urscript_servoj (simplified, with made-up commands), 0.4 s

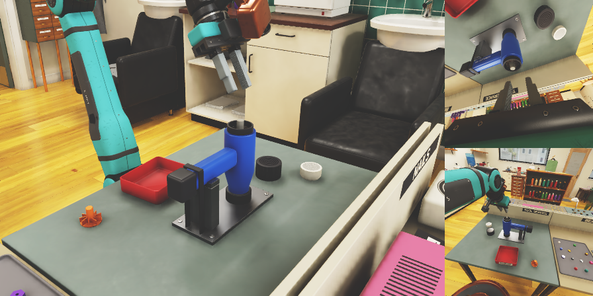R joints 14 -27 115 0 59 1, 484 -108 248, 53 -14 -84, 26 97 0, 29. Camera 870 -783 477, -48 77 -42, 85 53 1
servoj([0.2469, -0.4744, 2.0062, -0.0050, 1.0350, 0.0142])
rq_move(189)

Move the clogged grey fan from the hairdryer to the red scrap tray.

servoj([0.2767, -0.4722, 2.0394, 0.0002, 1.0017, 0.0032])
